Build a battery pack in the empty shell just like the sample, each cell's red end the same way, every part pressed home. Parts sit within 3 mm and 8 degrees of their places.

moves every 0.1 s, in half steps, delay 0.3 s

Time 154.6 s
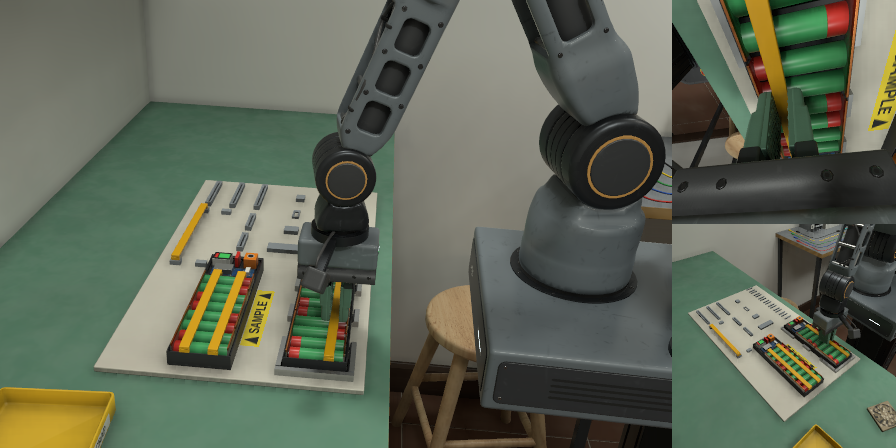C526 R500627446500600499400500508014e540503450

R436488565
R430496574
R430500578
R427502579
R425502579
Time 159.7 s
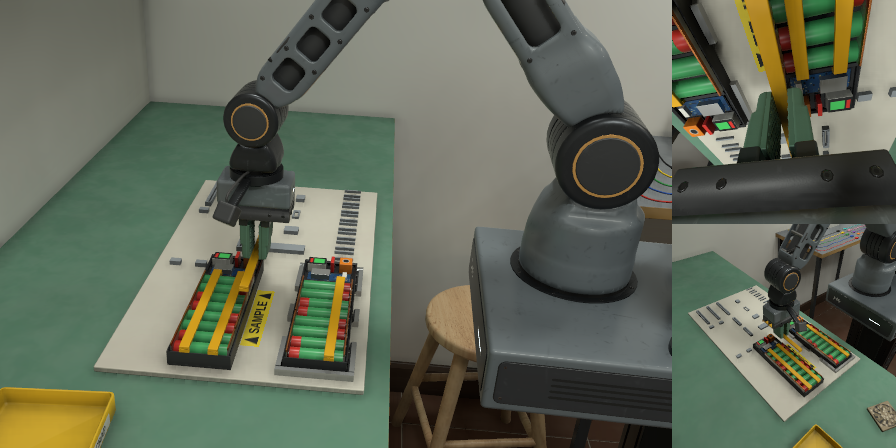C526 R476620466499600500400499508011e532507459

R552510435
R535520458
R516524479
R505516493
hold
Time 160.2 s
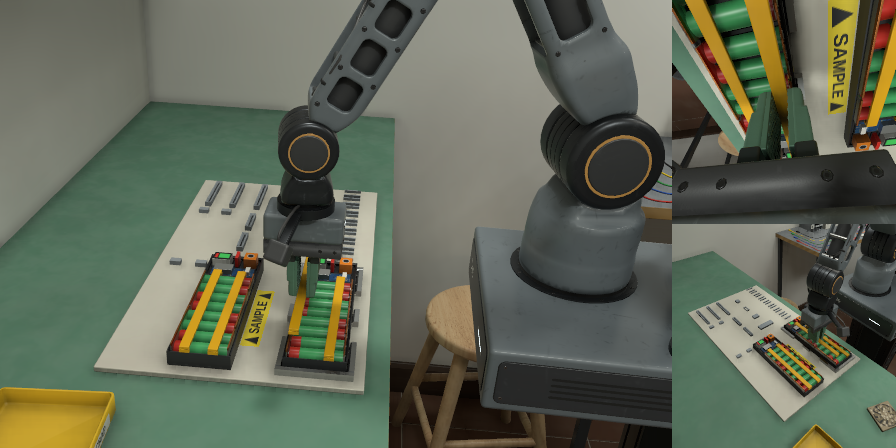C526 R490622448499600500400499508011e539503452

R500500500500500502500
hold
hold
hold
hold
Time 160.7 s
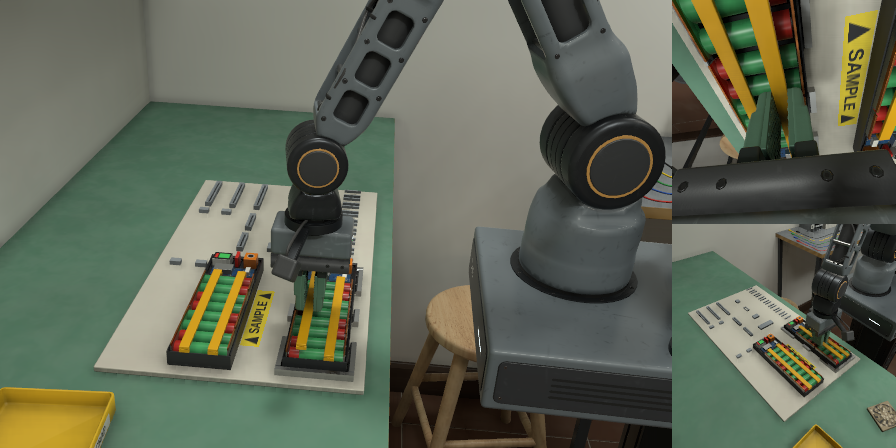C526 R492625446499600500400499508011e538504451

R498504500
R498510500500498500500
R500512500
R500510500
R502508500
R500508500
R500510500
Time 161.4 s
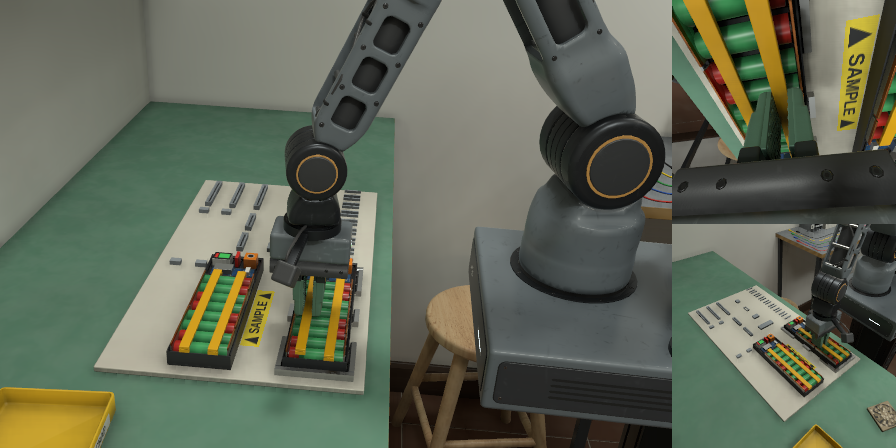C526 R491627446499600500400499507011e536505450

R500514500
R500516500
R500516500
R500516500
hold
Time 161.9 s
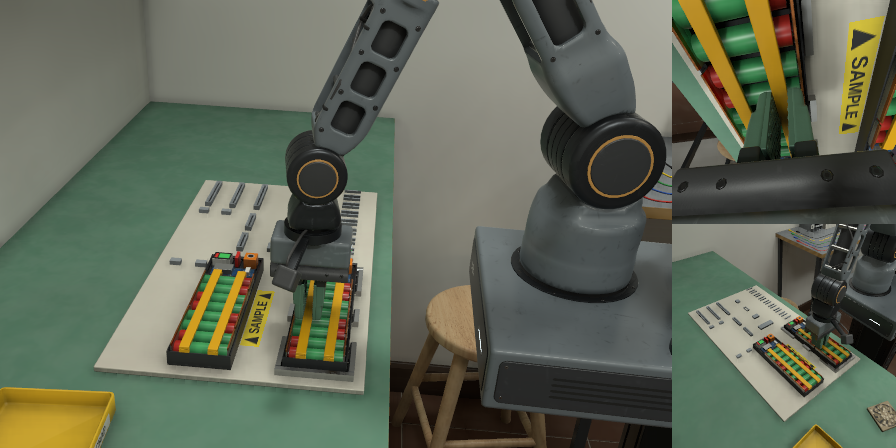C526 R491628446499600500400499507011e535505450

R500508500
R500500500
R500498500
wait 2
R500498500498500498510
R500498500500500498503
R500488500500500500500
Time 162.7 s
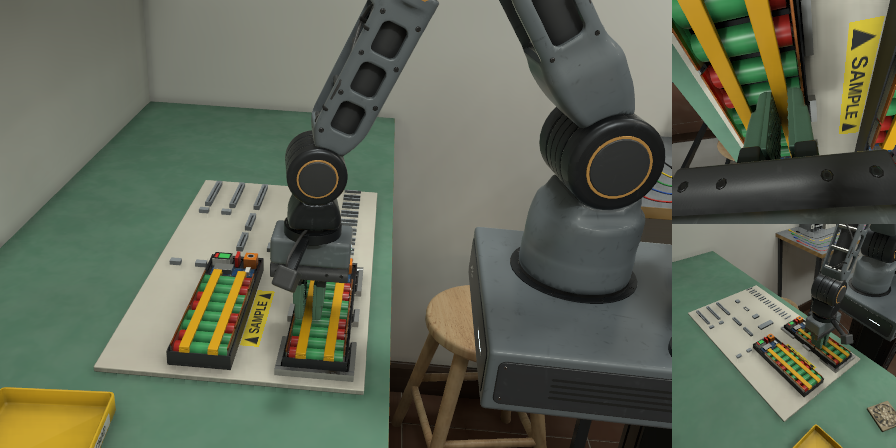C526 R491628446499600500400499507011e535505450

R500472500
R500450502500500500540
R501434504500500500540
R502420511500500500540
R502412519502500498540
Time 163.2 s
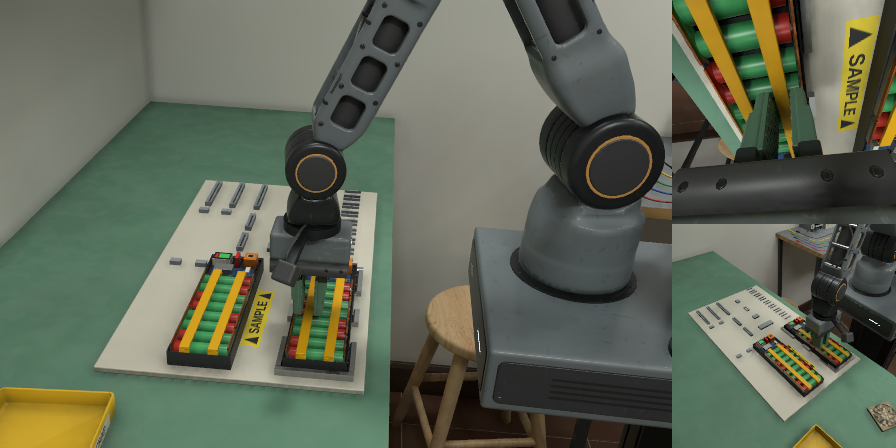C526 R491625446499600499400499507014e537504451

R506416534502500498540
R510432553500500500540
R514458574500500500540
R517484589500500498540
R517498589500500498540
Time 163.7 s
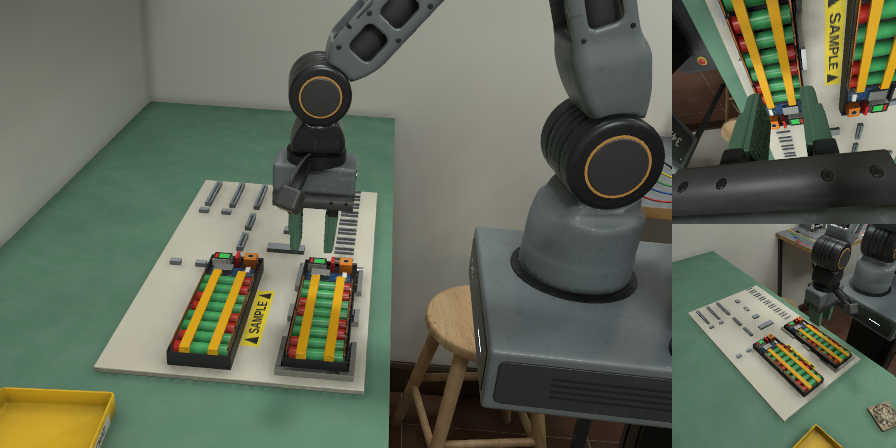C526 R492601452499600500400499507039e559495454

R516502583500500498533
R513502568
R507502546502500500500
R505502525
R502500511
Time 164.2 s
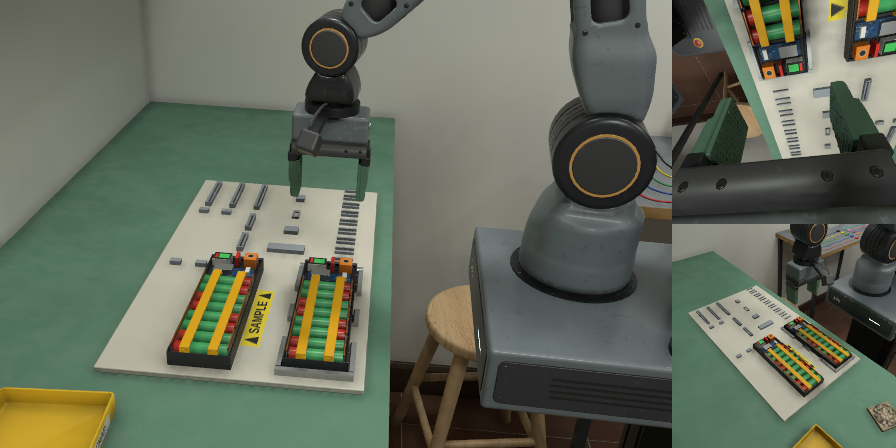C526 R497597473499600499400499507079e561495458

hold
hold
hold
hold
hold
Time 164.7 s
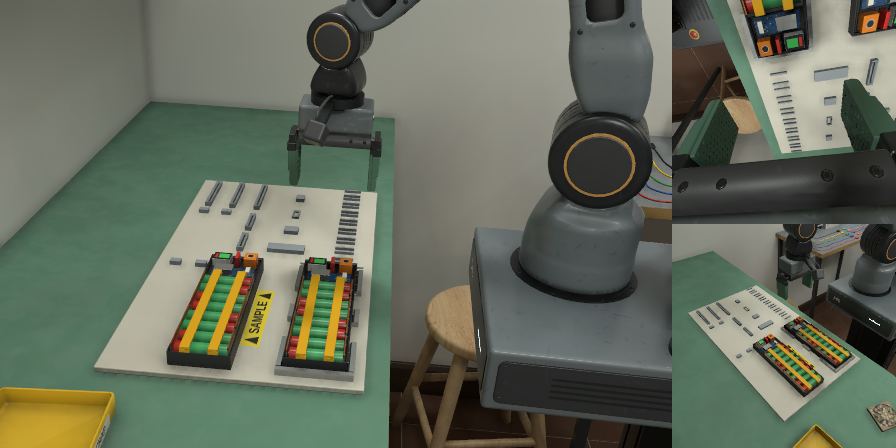C526 R498597480499600500400499507094e561495459

hold
hold
hold
hold
hold
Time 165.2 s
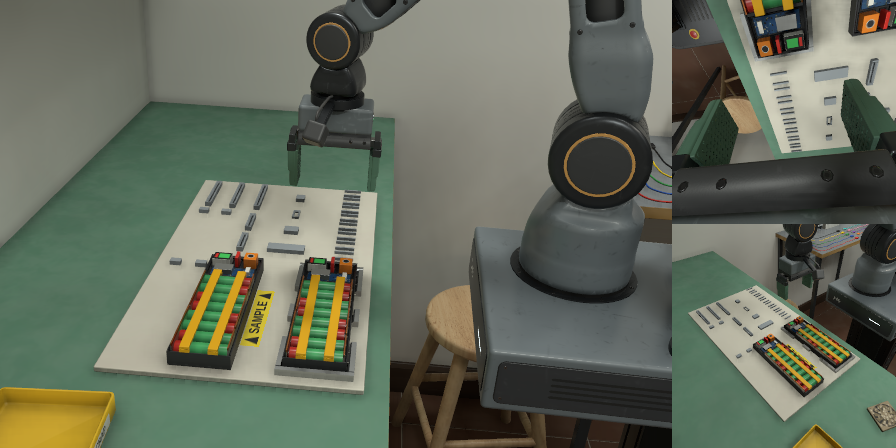C526 R498597480499600500400499507094e561495459

hold
hold
hold
hold
hold
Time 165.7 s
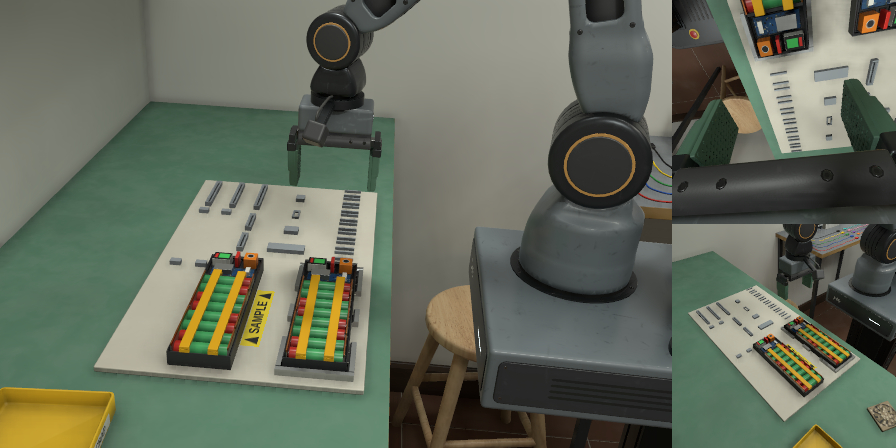C526 R498597480499600500400499507094e561495459

done
